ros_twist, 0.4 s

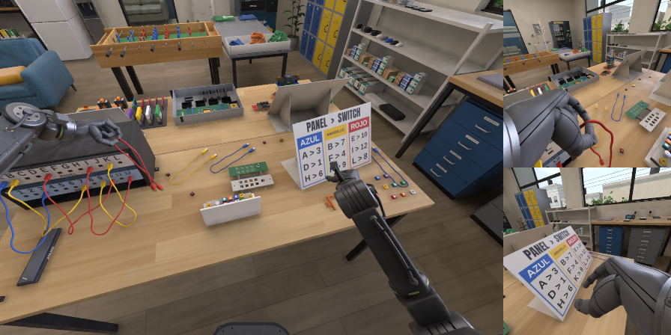R 530 -261 255, 64 30 -70, 42 -91 0, 12, tips 13 22 104, 13 56 105, 6 36 62, -8 34 55, -18 33 50. L 605 409 336, -2 -59 -81, -100 3 0, 0, tips 15 -30 90, 16 -44 92, 6 -38 53, -9 -36 47, -18 -35 43. Base. Head 0 48. Camera 129 -3 743, 67 0 -74, 0 -100 0

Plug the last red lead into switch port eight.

right_twist: {linear: {x: 0.003, y: 0.006, z: 0.000}, angular: {x: 0.00, y: 0.00, z: 0.00}}
right_gripper: {position: 0.011}
right_thumb: {thumb_x: 0.000, thumb_y: 0.000, thumb_z: 0.000}
right_index: {index_x: 0.000, index_y: 0.000, index_z: 0.000}
right_middle: {middle_x: 0.000, middle_y: 0.000, middle_z: 0.000}
right_ring: {ring_x: 0.000, ring_y: 0.000, ring_z: 0.000}
right_little: {little_x: 0.000, little_y: 0.000, little_z: 0.000}
left_twist: {linear: {x: 0.003, y: 0.006, z: -0.004}, angular: {x: 0.00, y: 0.00, z: 0.00}}
left_gripper: {position: 0.000}
left_thumb: {thumb_x: 0.000, thumb_y: 0.000, thumb_z: 0.000}
left_index: {index_x: 0.000, index_y: 0.000, index_z: 0.000}
left_middle: {middle_x: 0.000, middle_y: 0.000, middle_z: 0.000}
left_ring: {ring_x: 0.000, ring_y: 0.000, ring_z: 0.000}
left_little: {little_x: 0.000, little_y: 0.000, little_z: 0.000}
cmd_vel: {linear: {x: -0.001, y: -0.001}, angular: {z: 0.004}}
head: {pan: 0.00, tilt: 0.00}
